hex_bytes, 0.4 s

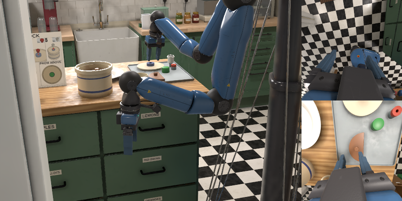R -1 513 2045, -13 98 17, 92 5 38, 42. L -85 605 1205, -4 100 -1, 10 1 99, 94. Base. Camera 638, -1 35 94, 100 3 0

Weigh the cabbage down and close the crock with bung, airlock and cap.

7C88C4A0475A6D08D18D0800800800800800800000800800800
